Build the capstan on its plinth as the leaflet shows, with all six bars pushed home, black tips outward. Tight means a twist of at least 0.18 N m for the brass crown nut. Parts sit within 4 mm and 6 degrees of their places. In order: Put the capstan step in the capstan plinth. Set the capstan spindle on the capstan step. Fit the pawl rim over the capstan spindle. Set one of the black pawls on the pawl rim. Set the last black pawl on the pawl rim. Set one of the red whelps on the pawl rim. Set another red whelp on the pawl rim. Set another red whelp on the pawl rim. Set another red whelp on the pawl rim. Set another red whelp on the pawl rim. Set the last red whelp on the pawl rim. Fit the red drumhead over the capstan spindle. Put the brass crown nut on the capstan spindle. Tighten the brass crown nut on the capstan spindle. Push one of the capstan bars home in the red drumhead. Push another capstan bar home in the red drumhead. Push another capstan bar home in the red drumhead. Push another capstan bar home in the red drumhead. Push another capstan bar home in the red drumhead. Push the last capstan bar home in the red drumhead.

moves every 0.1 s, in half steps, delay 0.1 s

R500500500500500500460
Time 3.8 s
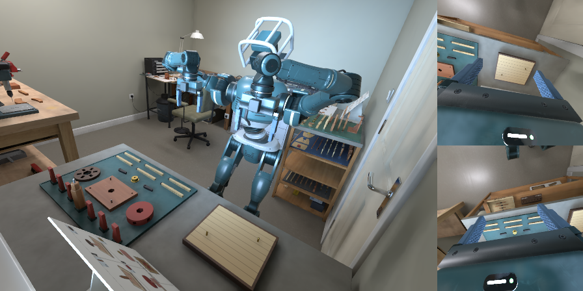C527 R473573482499600500584500446110e440531548 L537566403501600500584499446110e609523421

R500500500500500500460 L507500504
R500500500500500500460 L517500510
R500500500500500500460 L537500523
R500500500500500500460 L559500534
R500500500500500500460 L573500542
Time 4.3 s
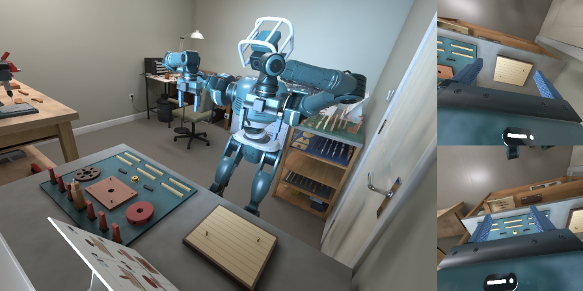C527 R473573482499600500584500446070e440531548 L544566408501600500584499446110e617524422

R500500500500500500460 L576500544
R500500500500500500462 L563500539e564506514
L544500527
L524500515
hold
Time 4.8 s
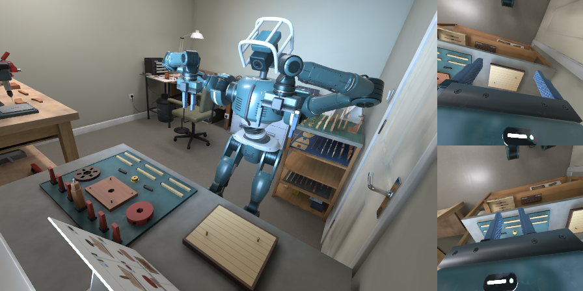C527 R473573482499600500584500446025e440531548 L558566416500600500584499446110e632526424

hold
L500500500
B502499503
B506498513
B511496526
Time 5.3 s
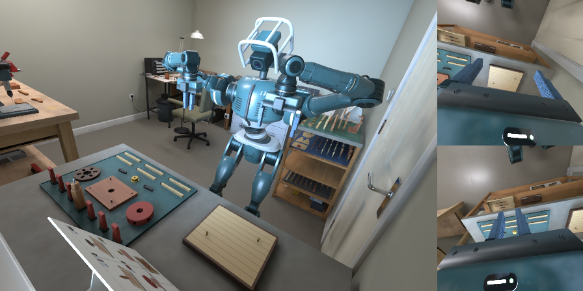C527 R473573481499600499585500447023e439531546 L559566416501600500585499447110e632526425

B517494538
B523492549
B528491560
B531490568
B533489574
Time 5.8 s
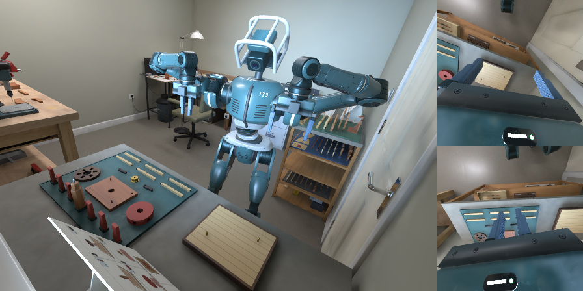C527 R474573455500600500593500464023e428531513 L571566408501600500593499464110e641526430

B535489577
B537489579
B536489578
B535489576
B532490571
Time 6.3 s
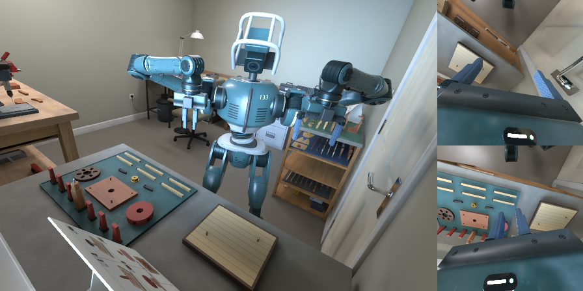C527 R485573419500600500600500491023e424531462 L591566400501600500600499492110e652526442

B529491564
B525492555
B520493544
B514495532
B508497519
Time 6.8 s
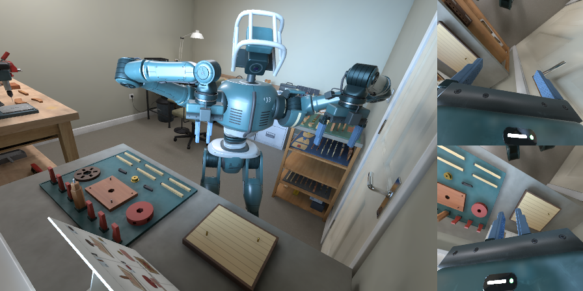C527 R498573397500600500600500510023e430531428 L605566399500600501599499511110e657526451

hold
hold
hold
hold
hold
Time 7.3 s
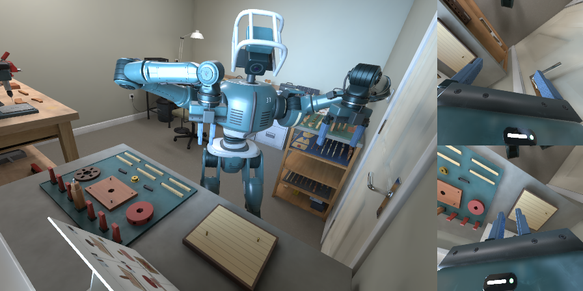C527 R499573396500600499599500511023e431531426 L606566399501600501599499512110e658526452

hold
R497502498501502498500
R490508494500506496500
R481514486501510491500
R468522480502516489500e470538514
R455530474503522488500e463550522
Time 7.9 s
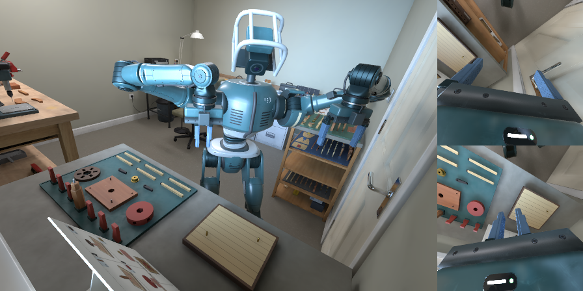C527 R496575394504600500600496506023e428534427 L606566399501600501599499512110e658526452

R443540474502528485500e457560532
R429548475502532485500e453562546
R413556477504538486500e453560558
R400564483505542489500e453564569
R387570493502546492500e457562581
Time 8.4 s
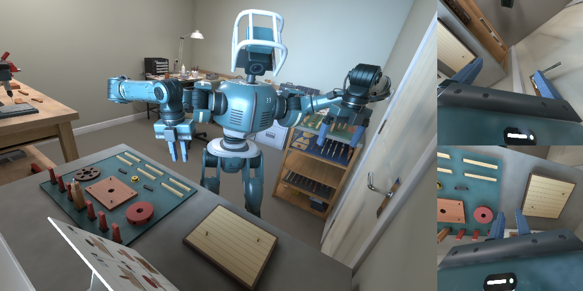C527 R475589387518598500595482473023e415552441 L606566399500600501599499512110e658525452

R375574508503548495500
R366574523504550500500
R362570537507550504500
R361566553506548509500
R367558564507544511500e494508602 Le500500500
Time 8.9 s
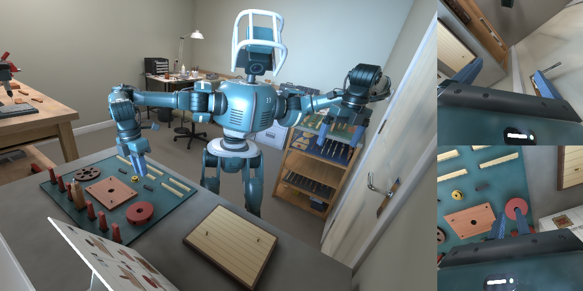C527 R443606392518598496576483437023e408562462 L606566399500600501599499512110e658526452

R373548572508542514500e501496594
R386536575507536516500e504490585
R401526573507532516500e509490574
R419518567507526516500e513486559
R438512555504520512500e510486544
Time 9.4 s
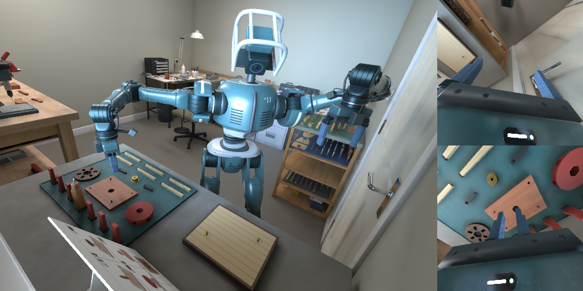C527 R411617412504600498550497414023e408561488 L606566399501600501599499512110e658525452

R457506539504514509500e508490533
R477500521e504494512
R493500507
hold
hold
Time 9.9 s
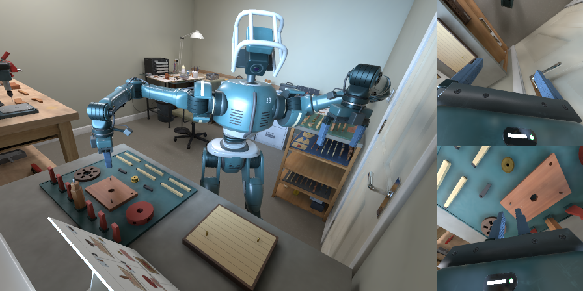C527 R405618418500600500545500411023e410559493 L606566399501600501599499512110e658526452

R498510499
R498522499
R498538499500502500500
R498548499
R498544499500502500500
R498530499
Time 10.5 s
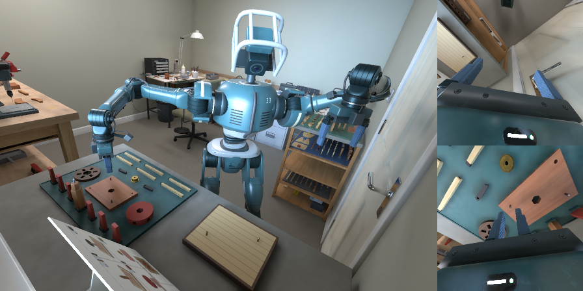C527 R405626417500600500544500410023e409559491 L606566399501600501599499512110e658526452

hold
R500504500
hold
hold
R500512500
R500526500
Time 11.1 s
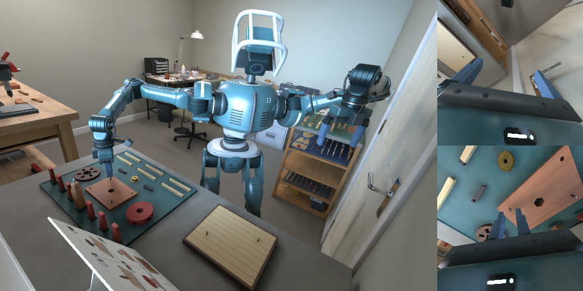C527 R405629417500600500544500410023e409559491 L606566399501600501599499512110e658526452

R500534500
R500530500
R500518500
hold
hold
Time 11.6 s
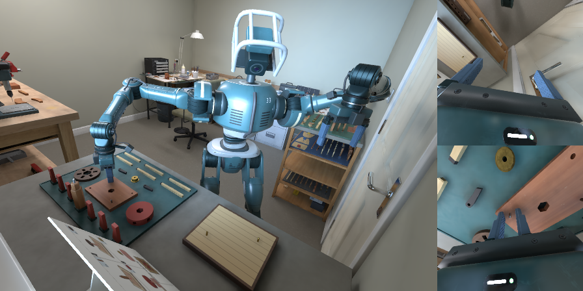C527 R405636417500600500544500410023e409559489 L606566399501600501599499512110e658526452

R500500500500500500476
hold
hold
hold
hold
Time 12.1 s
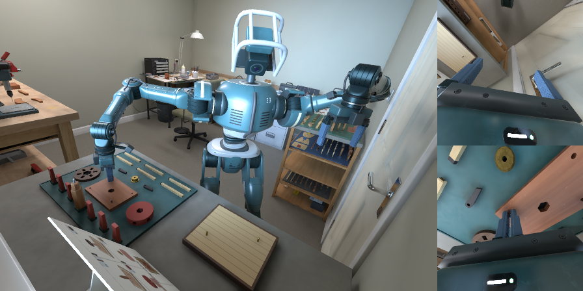C527 R405636417500600500544500410004e409559489 L606566399501600501599499512110e658526452

hold
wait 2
R501482498
R508462495e501506506
R533440485e500508500
R561428477e498508492
